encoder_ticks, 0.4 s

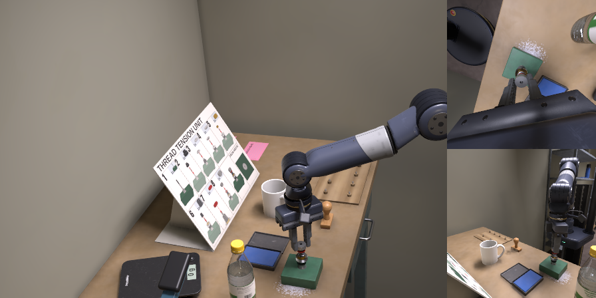R joints -28 43 62 0 75 -113, 538 256 111, -1 0 -100, 64 77 0, 25. Torso joints 512. Camera 19 1376 1103, 47 -73 -49, -87 -49 -10
1730,2537,2758,2052,2899,768,25,512

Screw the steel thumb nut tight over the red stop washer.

1731,2538,2757,2052,2902,1317,19,512
